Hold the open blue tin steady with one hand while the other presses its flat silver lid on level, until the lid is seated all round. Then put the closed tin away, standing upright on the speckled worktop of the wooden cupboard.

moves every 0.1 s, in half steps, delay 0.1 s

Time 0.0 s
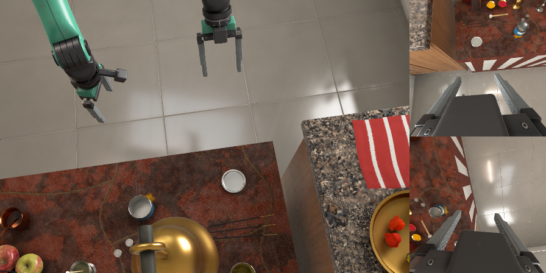C570 R426746362501600499514501599080e412636397 L503745384507588452401500486080e491664467

hold
B500497506
B500490521
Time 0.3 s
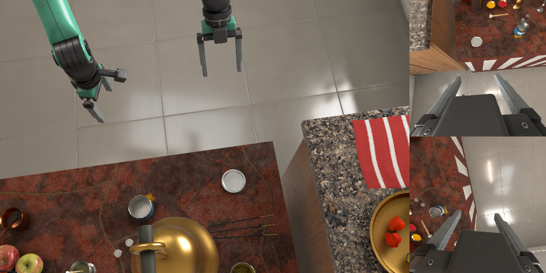C570 R426746362501600499514501599080e412636397 L503745384507588452401500486080e490664467

B501481540
B502475551
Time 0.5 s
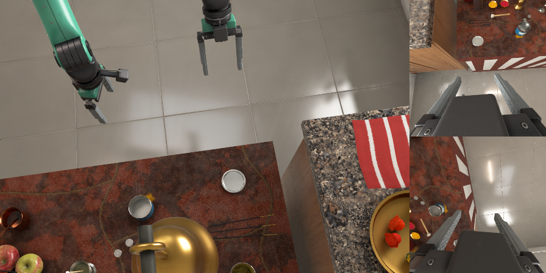C570 R428746361501600499509501600080e412636395 L503745386509588453402500481080e487664469

B502475550
B501482538
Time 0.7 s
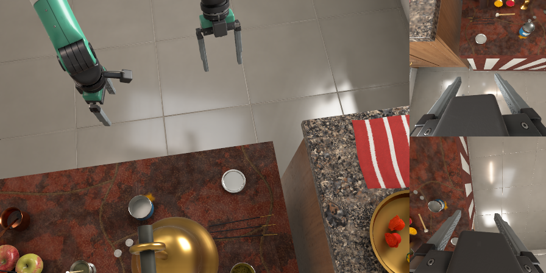C570 R429746359501600499503501600080e412636394 L503745389512588453403500475080e484664471

B500492519
hold
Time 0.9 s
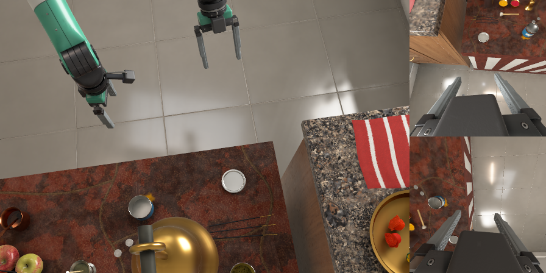C570 R431746358501600499497501600080e412636391 L503745392514588454405500470080e478664473

hold
hold
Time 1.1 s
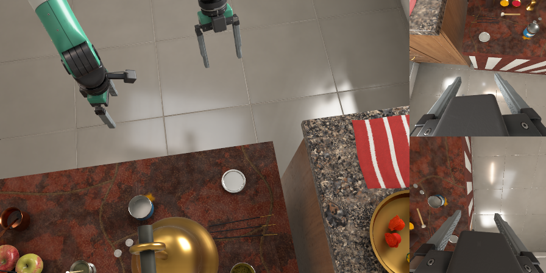C570 R431746358501600499498501600080e412636391 L503745392514588454405500470080e478664473

hold
hold
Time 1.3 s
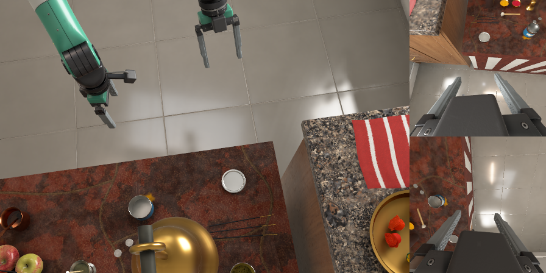C570 R431746358501600499498501600080e412636391 L503745392514588454405500470080e478664473

R503500495498496498500 L501500496
R504498489497490495500 L501498494
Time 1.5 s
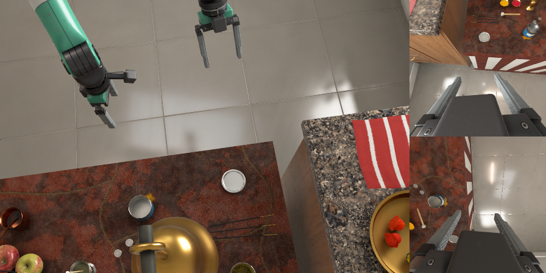C570 R431746358502600499497501600080e412636391 L503745392514588454405500470080e478664472

R509496479496478491500 L503498486
R512494472494470489500 L504496480
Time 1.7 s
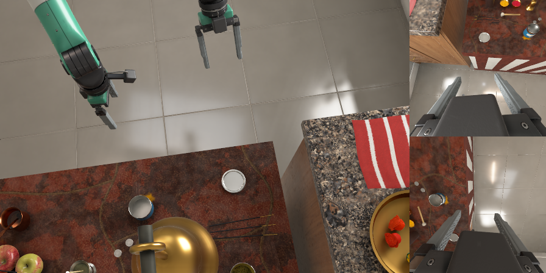C570 R432746356504600498492503600080e411636391 L504745391514588454405500470080e478664472

R515492466490464488500 L506494473
R516490463488462487500 L507492467500502500500
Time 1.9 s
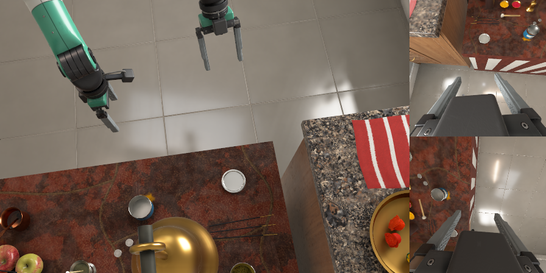C570 R433745353508600496481506598080e410637391 L504744389514588454405500470080e479664470

R515488460486462487500 L509490459
R513486460486462487500 L510488453498502500500
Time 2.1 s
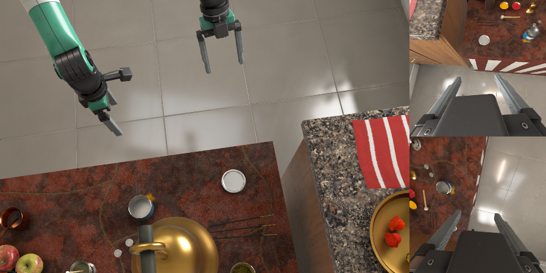C570 R435744351512599494472509596080e409637391 L505743386514588454404500471080e479664468

R512484462484462486500e477522511 L508486451
R512482464482462488500e474528517 L509484449498502500500
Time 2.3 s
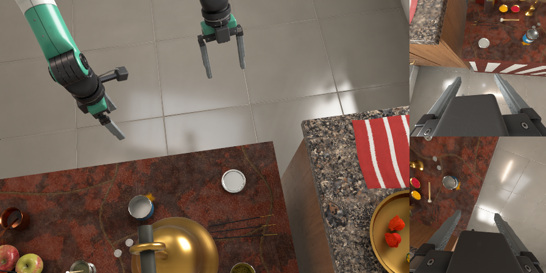C570 R436742346518598491459516590080e406640392 L506742381514587453404500471080e481663463

R509482465482462488500e476526517 L508484451
R510478463480462490500e479518510 L508482451500502500500
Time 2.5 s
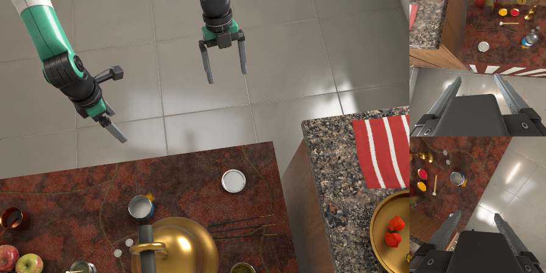C570 R437741344522597488451521585080e405641393 L506741377514587453404500472080e482663461

R508478463479464491500e480514508 L508482451500502500500
R508476465477464491500 L509478449
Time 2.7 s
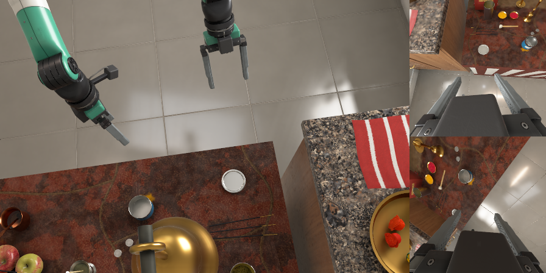C570 R438739340528595485440530575080e402643394 L507739371514587453404500472080e483662455

R506474464477466493500 L508478451
R503474466477466493500 L507476450500502500500
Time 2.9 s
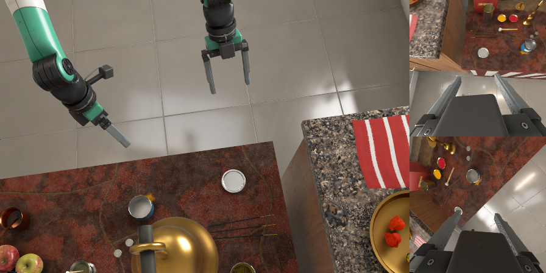C570 R438737337531593482435535568080e401644395 L508737368513587453404500473080e484661453

R505472466475466495500 L506476452
R503470466475466495500 L507474450498502500500
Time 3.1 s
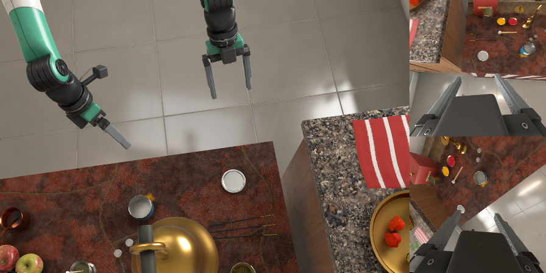C570 R439734333536591478428542555080e399646396 L509735362513587453404500473080e485659446

R503468468472466496500 L506474452498502500500
R501466467472466496500 L506472454
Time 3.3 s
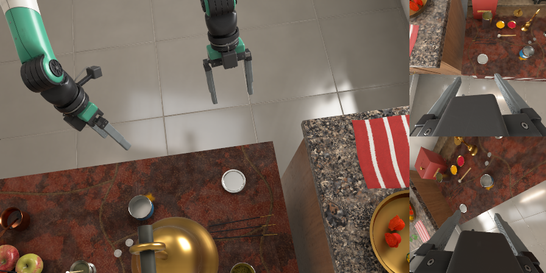C570 R439731330540588474423547543080e398647396 L509733358513587452403500474080e486657443

R500466471470468498500 L506470454500502500500
R498466473470468498500 L505470456500502500500
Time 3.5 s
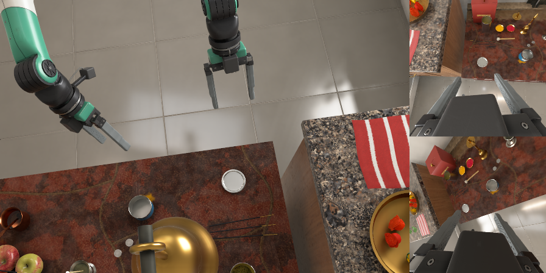C570 R439728327544585471420551530080e396648397 L510730354513587452403500474080e487656439

R498466473469470500500 L505468456
R498464473469470500500 L505468456498502500500
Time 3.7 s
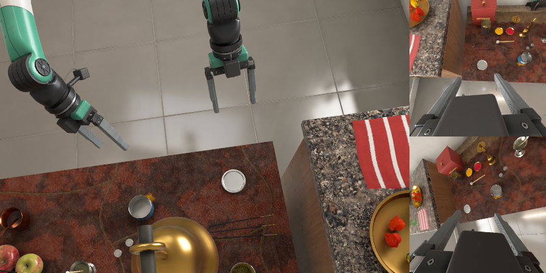C570 R439725326546583468418553520080e395649398 L510728351513587452403500475080e488655437

R497462475469472502500 L505466456
R495460474469472502500 L503466458
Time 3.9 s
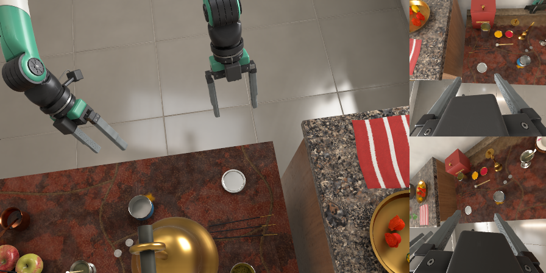C570 R439722323549580465417555507080e394649399 L511725347512586451403500476080e488653434

R495460476467472503500 L503464458500502500500
R495460476467472503500 L502464460
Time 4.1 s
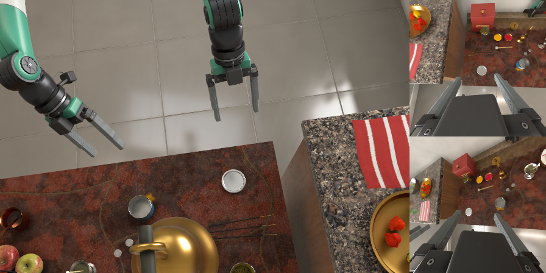C570 R438718320553575461416554491080e392651400 L511721342512586451403500476080e489649429

R494460480466474505500 L502464460500502500500
R494458480466474505500 L500462461498502500500
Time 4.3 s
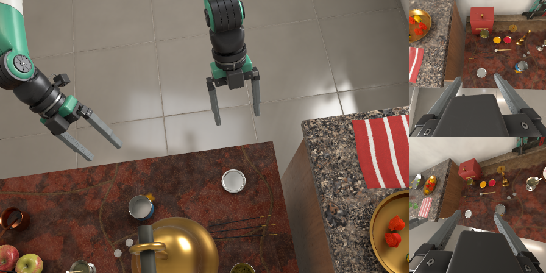C570 R438715319555573458417552481080e392651401 L511718339512586451403500477080e490648427

R492458482466476505500 L502462462
R492456482464476507500 L502460464
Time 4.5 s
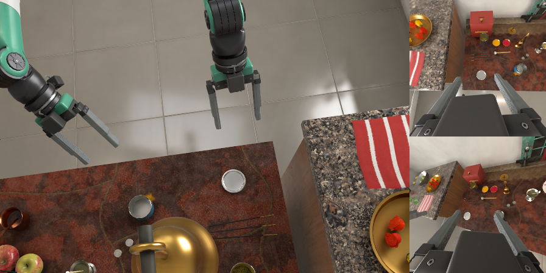C570 R437711317557569455418547469080e391652402 L511715336512586450403500477080e490645424

R491456484464478507500 L502460464500502500500
R491456486463478509500 L501458465
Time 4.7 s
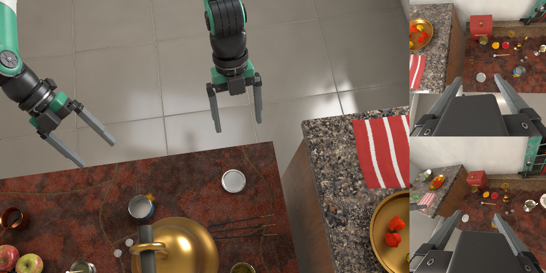C570 R436706315559564451420540455080e389653404 L511710331512586450403500478080e491641419

R488454487463478509500 L501460465500502500500
R490452488463478509500 L499460467498502500500
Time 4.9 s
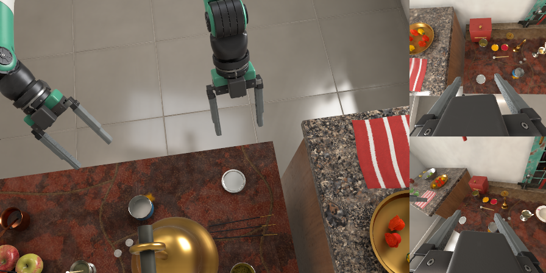C570 R435703314561561449422534448080e389654404 L511708329511586450402500478080e491640418

R490454490463480509500 L500462471
R490454490463482510500 L499466475
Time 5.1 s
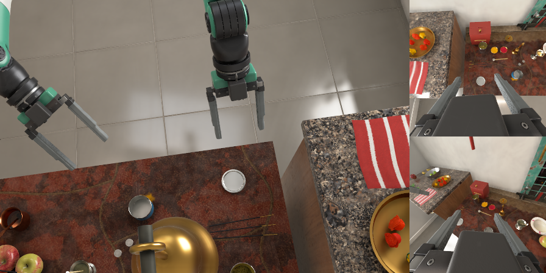C570 R434698313563556446426523437080e387655406 L511703326511586449402500479080e492636414

R490454492465482511500 L501470478
R489458494467484511500 L499478484
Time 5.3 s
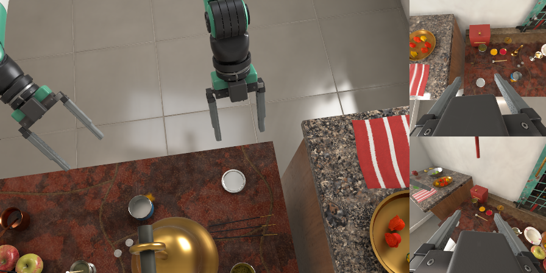C570 R433693312564551443429512431080e386655407 L511700323511585449402500479080e492633412

R491466496474488507500 L498484489500502500500
R494478499483492504500 L499490494
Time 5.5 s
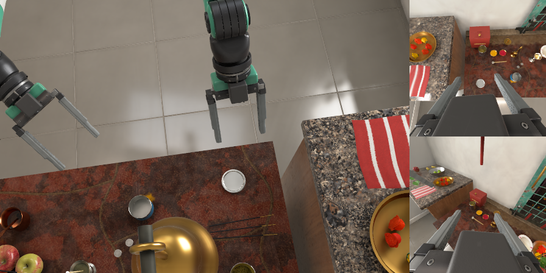C570 R432690312565548441432504427080e386656408 L511699322511585449402500479080e492631411

R498488500489496502500
R500496500496498501500
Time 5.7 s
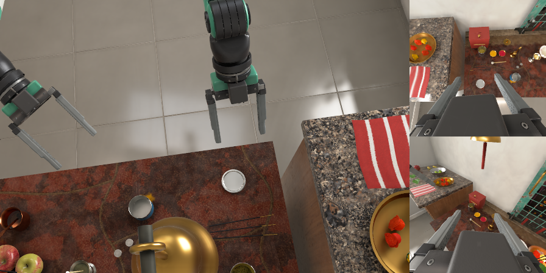C570 R432689312566547441433501426080e386656408 L511698322511585449402500480080e492631411

hold
R500500500
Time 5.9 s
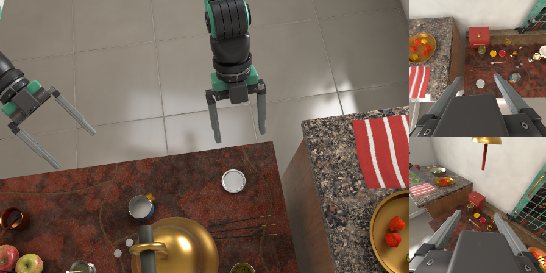C570 R432688312566546441433500426080e386656409 L511698322511585449402500480080e492631411

hold
hold
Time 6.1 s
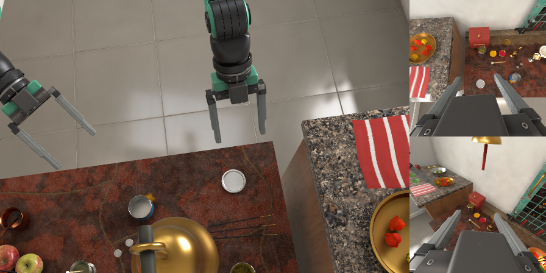C570 R432688312566546441433500426080e385656409 L511698322511585449402500480080e492631411

R500504500 L500502500
R500510500e500510500 L500508500e500510500
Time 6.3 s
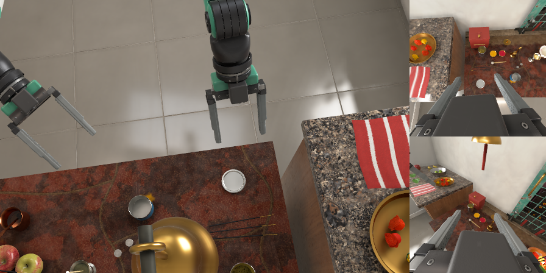C570 R432688312566546441433500426080e385656409 L511698322511585449402500480080e492631411

R500518500e500518500 L500516500e500520500
R500526500e500528500 L500526500e500530502
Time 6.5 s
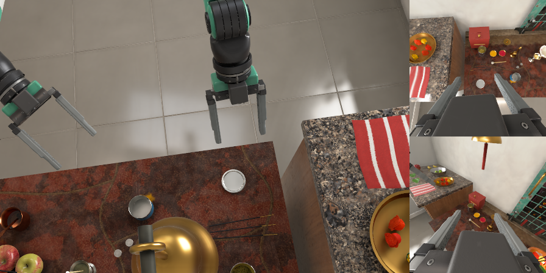C570 R432690312566546441433500426080e385657409 L511699322511585449402500480080e492632411

R500532500e500534500 L500532500e500534500
R500540500e500540500 L500540500e500542500
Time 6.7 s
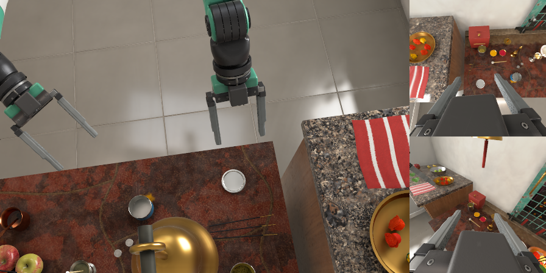C570 R432693312566546441433500426080e385660409 L511702322511585449402500480080e492635411

R500546500e500546500 L500548500e500546500
R500552500e500550500 L500554500e500548498
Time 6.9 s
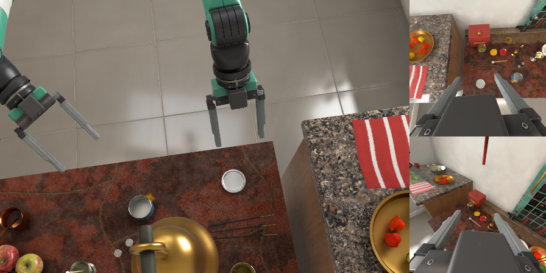C570 R432697312566546441433500426080e385664409 L511706322511585449402500480080e492639411

R500560500e500550500 L500560500e501546496
R500560500e500550500 L500560500e501544496
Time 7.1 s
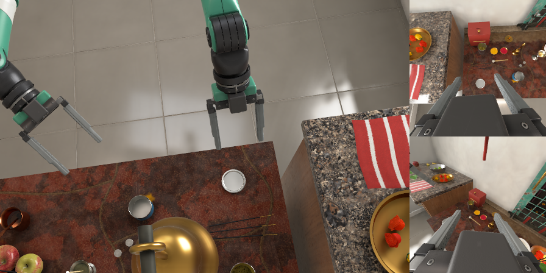C570 R432702312566546441433500426080e385669409 L511712322511585449402500480080e492644411

R500554500e500548500 L500554500e500546498
R500548500e500548500 L500548500e500548500
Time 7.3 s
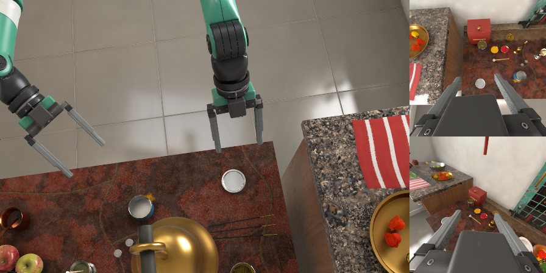C570 R432707312566546441433500426080e385673408 L511717322511585449402500480080e492648410

R500548500e500548500 L500546498e500548500
R500548500e500550500 L500548500e500550500
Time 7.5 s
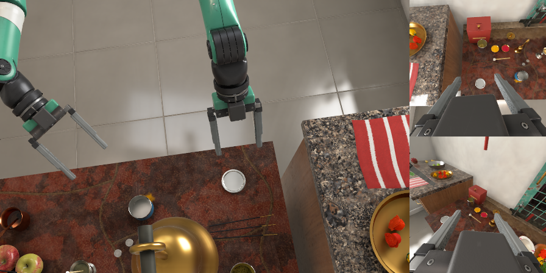C570 R432712312566546441433500426080e385678408 L511721322511585449402500480080e492652411

R500550500e500550500 L500548500e500550500
R500550500e500548500 L500550500e500548500
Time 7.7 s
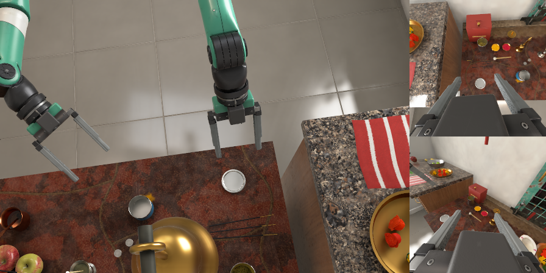C570 R432716312566546441433500426080e385682408 L511726322511585449402500480080e492657411

R500548500e500548500 L500550500e500548500
R500550500e500548500 L500550500e500548498
